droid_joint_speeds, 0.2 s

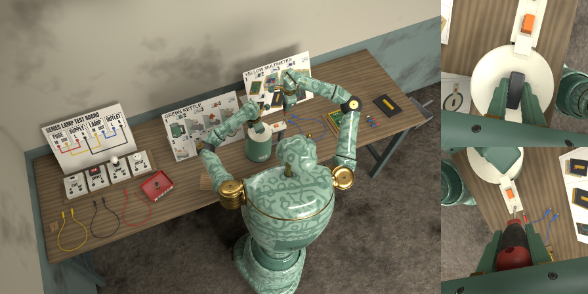R joints 132 24 -101 84 -101 119 -74, 491 -110 363, 0 0 -100, 100 6 0, 32. L joints 80 18 -56 102 124 -129 -138, 470 17 226, 5 -30 -95, -98 -18 1, 19. Torso joints 307. Base. Camera -588 352 1862, 52 -6 -85, -17 -99 -3

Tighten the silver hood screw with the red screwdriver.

[0.06, 0.01, -0.09, 0.04, 0.11, -0.13, -2.17, 1.00, 0.00, 0.00, 0.00, 0.00, 0.00, 0.00, 0.00, 1.00, 0.000, 0.000, 0.000, 0.00]
